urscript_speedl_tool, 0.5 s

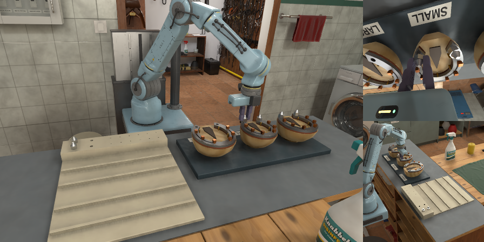R 254 363 805, 1 100 1, 94 -1 33, 17. Base. Camera 486, 1 44 90, 100 -3 0

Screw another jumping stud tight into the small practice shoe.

speedl(in_tool([-0.013, -0.009, 0.000, 0.00, -0.01, 2.02]), a=5)
rq_move(255)
set_base([0.000, 0.000, 0.000])
